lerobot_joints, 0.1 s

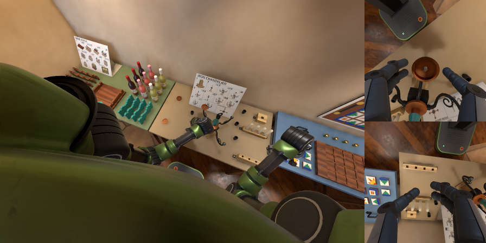R joints 21 -3 126 -31 -99 -135, 402 -399 1141, -1 3 -100, -21 98 3, 22, tips 0 -20 146, 12 19 146, -12 19 146. L joints -36 -3 100 -38 -94 -98, 413 55 988, -4 -2 -100, 64 77 -4, 69, tips 0 44 145, 12 -42 147, -12 -42 147. Torso joints 844. Base. Camera 89 22 1828, 39 16 -91, 38 -92 0
{"right_j1.pos": 20.7, "right_j2.pos": -2.5, "right_j3.pos": 125.9, "right_j4.pos": -31.5, "right_j5.pos": -98.7, "right_j6.pos": -134.8, "right_grip.pos": 17, "right_thumb_x.pos": 0.0, "right_thumb_y.pos": -20.1, "right_thumb_z.pos": 145.5, "right_index_x.pos": 11.5, "right_index_y.pos": 18.6, "right_index_z.pos": 146.2, "right_middle_x.pos": -11.5, "right_middle_y.pos": 18.9, "right_middle_z.pos": 146.2, "left_j1.pos": -36.2, "left_j2.pos": -2.7, "left_j3.pos": 99.7, "left_j4.pos": -38.0, "left_j5.pos": -93.9, "left_j6.pos": -97.9, "left_grip.pos": 55, "left_thumb_x.pos": 0.0, "left_thumb_y.pos": 44.2, "left_thumb_z.pos": 145.0, "left_index_x.pos": 11.5, "left_index_y.pos": -42.2, "left_index_z.pos": 147.0, "left_middle_x.pos": -11.5, "left_middle_y.pos": -41.9, "left_middle_z.pos": 146.6, "t1.pos": 844.3, "forward.pos": 0.0, "left.pos": 0.0, "turn_left.pos": 0.0}

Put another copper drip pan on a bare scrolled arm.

{"right_j1.pos": 20.8, "right_j2.pos": -2.5, "right_j3.pos": 125.9, "right_j4.pos": -31.5, "right_j5.pos": -98.7, "right_j6.pos": -134.8, "right_grip.pos": 18, "right_thumb_x.pos": 0.0, "right_thumb_y.pos": -20.8, "right_thumb_z.pos": 145.1, "right_index_x.pos": 11.5, "right_index_y.pos": 18.7, "right_index_z.pos": 146.2, "right_middle_x.pos": -11.5, "right_middle_y.pos": 19.3, "right_middle_z.pos": 146.2, "left_j1.pos": -36.2, "left_j2.pos": -2.7, "left_j3.pos": 100.1, "left_j4.pos": -38.0, "left_j5.pos": -94.3, "left_j6.pos": -98.1, "left_grip.pos": 57, "left_thumb_x.pos": 0.0, "left_thumb_y.pos": 45.0, "left_thumb_z.pos": 145.0, "left_index_x.pos": 11.5, "left_index_y.pos": -43.8, "left_index_z.pos": 146.9, "left_middle_x.pos": -11.5, "left_middle_y.pos": -44.1, "left_middle_z.pos": 146.4, "t1.pos": 844.3, "forward.pos": 0.1, "left.pos": -0.1, "turn_left.pos": 0.0}
